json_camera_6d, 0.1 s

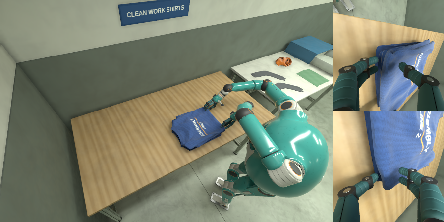R 354 -21 1357, -60 68 42, -67 -13 -73, 45, tips 0 -32 145, 12 31 147, -12 31 147. L 454 122 1243, -60 68 43, -67 -13 -73, 45, tips 0 32 145, 12 -31 147, -12 -31 146. Base. Camera 1099, 4 -64 -76
{"right": {"position": [0.354, -0.021, 1.357], "rotation": [0.445, 0.716, -0.537, -0.668, -0.133, -0.732], "gripper": 0.045, "thumb": [0.000, -0.032, 0.145], "index": [0.012, 0.031, 0.147], "middle": [-0.012, 0.031, 0.147]}, "left": {"position": [0.454, 0.122, 1.243], "rotation": [0.438, 0.721, -0.537, -0.672, -0.134, -0.728], "gripper": 0.045, "thumb": [0.000, 0.032, 0.145], "index": [0.012, -0.031, 0.147], "middle": [-0.012, -0.031, 0.146]}, "base": [0.000, 0.000, 0.000]}

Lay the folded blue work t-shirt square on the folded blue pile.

{"right": {"position": [0.363, -0.027, 1.359], "rotation": [0.446, 0.716, -0.537, -0.668, -0.133, -0.732], "gripper": 0.045, "thumb": [0.000, -0.031, 0.145], "index": [0.012, 0.030, 0.147], "middle": [-0.012, 0.031, 0.147]}, "left": {"position": [0.464, 0.118, 1.246], "rotation": [0.437, 0.722, -0.537, -0.673, -0.134, -0.728], "gripper": 0.046, "thumb": [0.000, 0.032, 0.145], "index": [0.012, -0.030, 0.147], "middle": [-0.012, -0.031, 0.146]}, "base": [0.000, 0.000, 0.000]}
